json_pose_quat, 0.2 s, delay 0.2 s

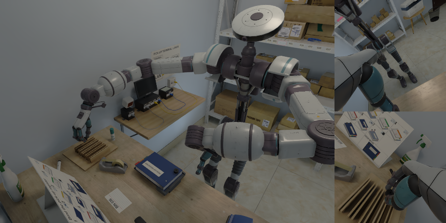R 781 -580 131, 0 -1 -100, 97 26 0, 13, tips 22 42 152, 34 76 154, 9 75 154. L 477 85 158, -1 0 -100, 100 3 -1, 119, tips 21 38 137, 30 -152 137, 6 -153 139. Base. Camera 1176 430 916, -63 -57 -52, -67 74 1
{"right": {"position": [0.781, -0.580, 0.131], "rotation": [0.002, 0.609, 0.793, -0.003], "gripper": 0.013, "thumb": [0.022, 0.042, 0.152], "index": [0.034, 0.076, 0.154], "middle": [0.009, 0.075, 0.154]}, "left": {"position": [0.477, 0.085, 0.158], "rotation": [0.003, -0.696, -0.718, 0.005], "gripper": 0.119, "thumb": [0.021, 0.038, 0.137], "index": [0.030, -0.152, 0.137], "middle": [0.006, -0.153, 0.139]}, "base": [0.000, 0.000, 0.000]}

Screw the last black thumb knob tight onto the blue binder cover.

{"right": {"position": [0.761, -0.478, 0.131], "rotation": [-0.004, 0.475, 0.880, -0.002], "gripper": 0.000, "thumb": [0.025, 0.068, 0.142], "index": [0.031, 0.061, 0.149], "middle": [0.008, 0.061, 0.148]}, "left": {"position": [0.477, 0.085, 0.159], "rotation": [0.002, -0.696, -0.718, 0.005], "thumb": [0.022, 0.037, 0.136], "index": [0.030, -0.153, 0.138], "middle": [0.005, -0.154, 0.139]}}
